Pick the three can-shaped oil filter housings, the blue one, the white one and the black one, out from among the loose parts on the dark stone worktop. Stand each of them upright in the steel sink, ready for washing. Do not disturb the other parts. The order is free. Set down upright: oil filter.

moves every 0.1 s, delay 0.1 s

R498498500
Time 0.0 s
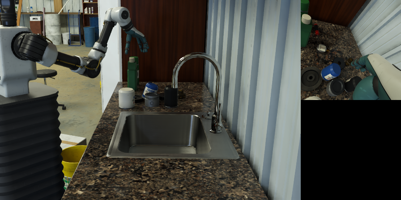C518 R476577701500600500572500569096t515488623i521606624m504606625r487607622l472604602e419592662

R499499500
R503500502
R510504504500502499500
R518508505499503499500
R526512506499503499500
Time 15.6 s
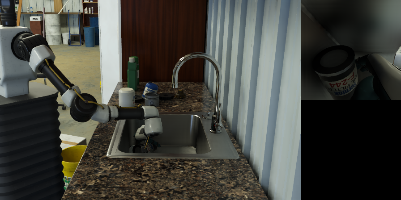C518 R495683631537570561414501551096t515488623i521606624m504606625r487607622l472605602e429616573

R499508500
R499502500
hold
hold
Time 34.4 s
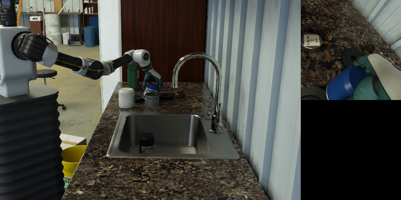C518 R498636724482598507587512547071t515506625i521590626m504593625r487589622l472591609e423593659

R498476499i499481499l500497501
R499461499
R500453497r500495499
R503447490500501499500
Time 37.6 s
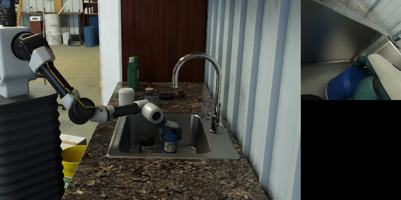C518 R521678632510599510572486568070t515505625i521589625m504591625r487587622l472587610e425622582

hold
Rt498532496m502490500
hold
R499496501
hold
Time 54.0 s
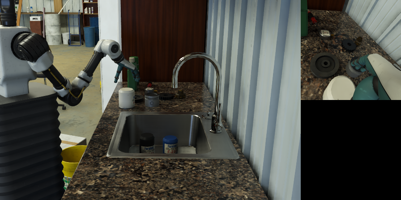C518 R464616692490598518586500551096t515488623i521606624m504606626r487607622l472604602e398623648

R499516500501486500500
R498524500500488500500
R498531500500492500500
R498530500
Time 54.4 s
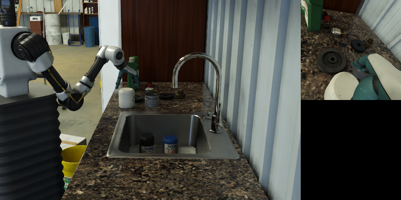C518 R464624692487598516576500565096t515488623i521606624m504606626r487607622l472604602e400627640

R498523500
R498512501
hold
R499499500
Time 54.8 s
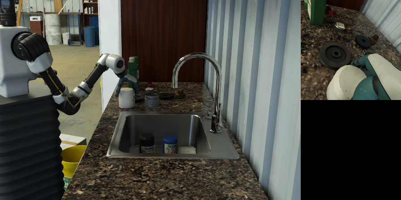C518 R464633692486598516575500566096t515488623i521606624m504606626r487607622l472604602e397631635

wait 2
Rt500514501i500488501m500492499r501492500l500494503
R498499500t500516501i500485501m500488499r501488500l500491505
Rt500508501i500492501m500488500r500489500
Rt500507502i500499501m500500501
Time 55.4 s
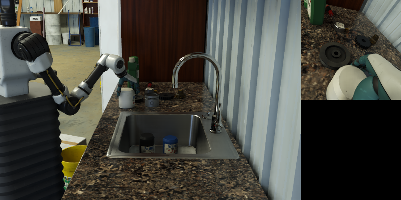C518 R464633692486598516575500566084t515498624i521597625m504598625r488597622l472597606e397631635

Rt500519501i499491502m500498501
Rt501534499i499484501m500495500
Rt501536498i499480502m500491500
R499497501t501535497i499479501m500490500r501495500l500499501
R499489500i499478501m500489500
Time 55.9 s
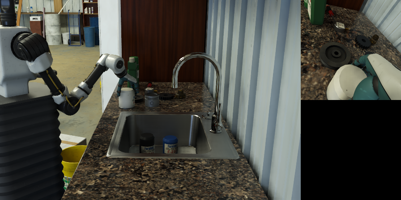C518 R464633692486598516575500566082t516501625i521598625m504599625r487595622l472595607e397631635

R499478499
R500465498r500495500
R502457493500502499500
R508462480500508499500
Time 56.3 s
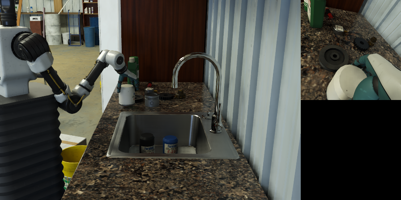C518 R464626692486598516575500566082t515501625i521597625m504598625r487594622l472592608e400629638

R515473466500513498500
R520490456500516498500
R522502452500518497500
R523509451500519497500
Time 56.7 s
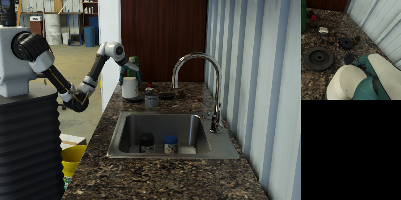C518 R472616677492598518586497551082t516501625i521597625m504598625r487593622l472592608e410629626

R522511453500519497500
R522511453500519497500t500534497m501490500r501495500
R523511452499519497500
R522510453499518497500
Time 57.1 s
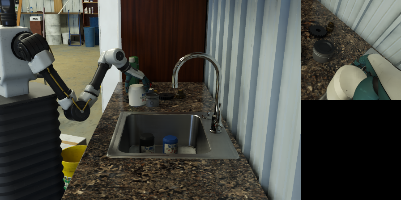C518 R481621660500598520596494528082t515501625i521597625m504598625r487593622l472592608e414632607

R522512453500518497500
R523513453500517497500
R523514454500517498500
R523516454500516499500
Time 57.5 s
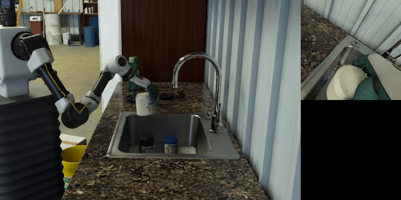C518 R491627640509598518600491503082t515500624i521596625m504598625r487593622l472593608e418627579

R523518456501515499500
R523520456501514500500
R523521457501514500500
R523522458501512501500
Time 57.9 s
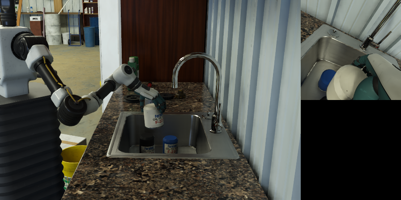C518 R501635620513598517598490482082t515500624i521596625m504598625r487593621l472593608e421611555

R523524459501511501500
R524526459501510502500
R523527460501510502500
R523528461501509502500
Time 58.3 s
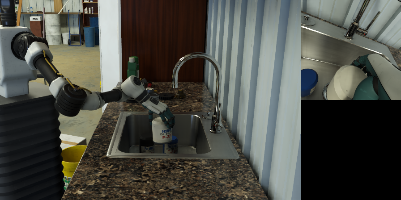C518 R511647603514598516594493466082t515500624i521596625m504598625r487593621l472593608e423599546

R522528462502509502500
R521529463502508502500
R520529465501508502500
R515530474501506502500
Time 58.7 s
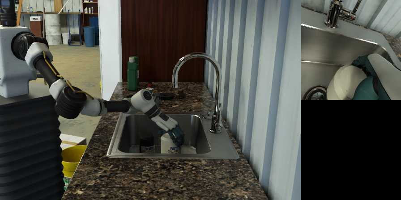C518 R521659586512598518589497454082t515500624i521596625m504598625r487593621l472593608e422603548

R510529483501504501500
R504524492500502500500
R501517497
R499508500
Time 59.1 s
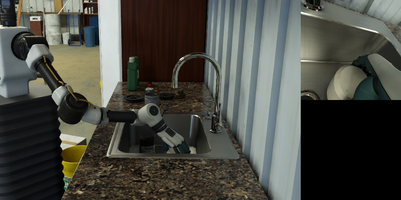C518 R526672577511598519586500448082t515500624i521596625m504598625r487593621l472593608e422611557

hold
hold
hold
R499498501
R499500501
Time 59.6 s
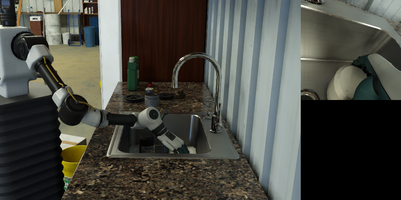C518 R526675577511598518586500448082t515500624i521596625m504598625r487593621l472593608e422613559

R499502500
R499503500t502535498r501494501
R499497500
hold
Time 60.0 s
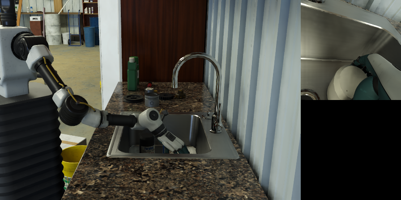C518 R527676577512598518586499448082t515500624i521596625m504598625r487593622l472593608e422614560

hold
Rm500491500r501496500
hold
R498498501
Rt501533498i498480501
Rt500516500i499491501m500496500r501498500l500501500
